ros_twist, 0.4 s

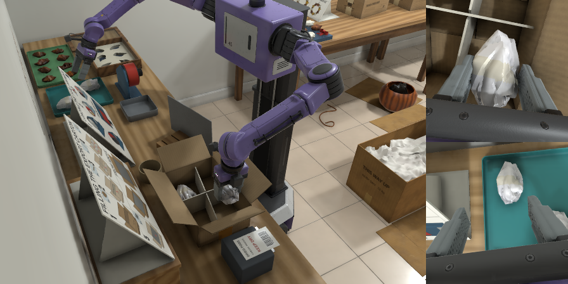R 641 -486 167, 52 2 -85, -4 -100 -4, 80. L 528 440 119, -2 -14 -99, -99 16 0, 61. Base. Camera 1085 1106 1013, -47 -62 -62, -80 60 0

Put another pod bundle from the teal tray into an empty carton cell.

right_twist: {linear: {x: 0.051, y: -0.023, z: -0.117}, angular: {x: -0.04, y: -0.01, z: -0.19}}
right_gripper: {position: 0.080}
left_twist: {linear: {x: 0.000, y: 0.000, z: 0.000}, angular: {x: 0.00, y: 0.00, z: 0.00}}
left_gripper: {position: 0.058}
cmd_vel: {linear: {x: 0.000, y: 0.000}, angular: {z: 0.000}}
